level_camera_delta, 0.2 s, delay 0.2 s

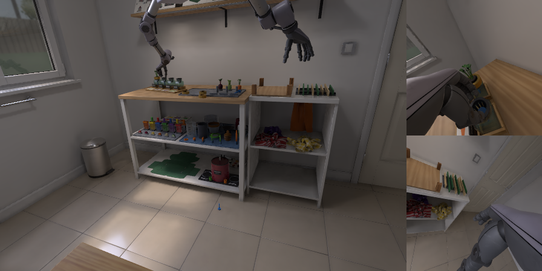R 426 76 1089, 0 100 0, 89 0 46, 96, tips 15 -12 123, 26 105 124, 5 106 125, -16 106 122, -40 102 103. L -380 219 2083, 5 97 22, 84 8 -53, 33, tips 15 -22 125, 23 -71 126, 5 -70 125, -11 -41 63, -27 -38 58. Base. Camera 1206, -2 37 93, 100 6 0

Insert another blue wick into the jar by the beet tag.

L500495500500500500499t500500500i500500500m500500500r500501503l500500502 B500500500
